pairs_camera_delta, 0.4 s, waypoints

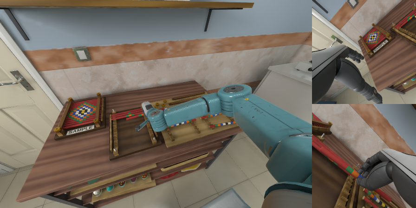R -60 55 643, -13 41 90, -28 -89 36, 7, tips 15 36 124, 24 58 125, 7 59 124. L -423 156 224, 0 76 65, 37 61 -70, 96, tips 15 12 123, 21 -106 124, 4 -106 125. Base. Head -22 41. Camera 1369, 0 -76 -65

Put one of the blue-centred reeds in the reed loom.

R: position x=-93 y=-4 z=+25 rotation rx=+6.9 ry=-1.8 rz=+1.4 grip=-7 thumb thumb_x=+2 thumb_y=+15 thumb_z=-5 index index_x=-2 index_y=-9 index_z=-4 middle middle_x=-1 middle_y=-7 middle_z=-3 | L: position x=+0 y=+0 z=+0 | base forward=+0 left=+0 turn_left=+0.0 | head pan=+0.1 tilt=+0.0
